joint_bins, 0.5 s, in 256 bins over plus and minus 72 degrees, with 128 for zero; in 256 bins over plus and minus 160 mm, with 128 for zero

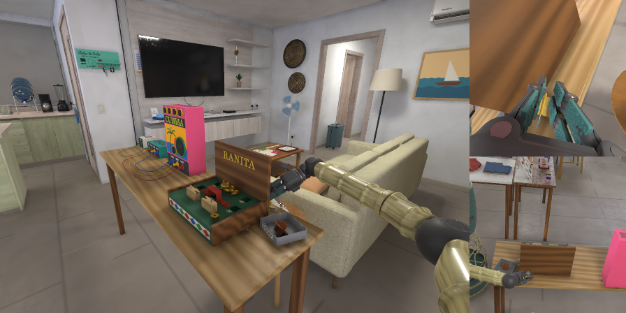R joints 91 46 92 58 147 78 -24, 945 -306 -8, 5 86 -51, 54 -45 -71, 17. Torso joints 402. Base. Camera 142 -17 431, 94 -16 -30, -17 -99 0

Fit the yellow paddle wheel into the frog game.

126 130 129 133 127 125 129 39 130 128 128 128
